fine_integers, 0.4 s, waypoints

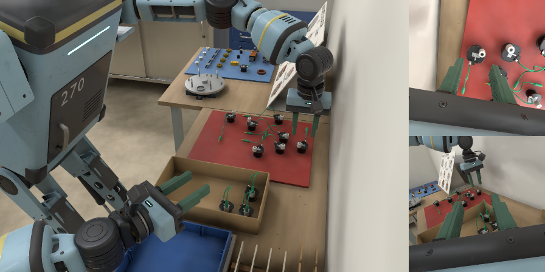R 460 -191 181, 50 86 0, 86 -50 0, 43. L 651 191 79, 1 0 -100, -100 -2 -1, 41. Base. Camera 644 -654 667, -26 76 -60, 95 30 -4
45993,-19069,18068,-15884,-9143,-15883,4331,65137,19139,7888,-22409,21933,-27,4089,0,0,0

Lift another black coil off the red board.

45999,-19072,18050,-15885,-9138,-15881,4331,65408,18790,3841,-22132,22071,-72,4089,2,-1,0
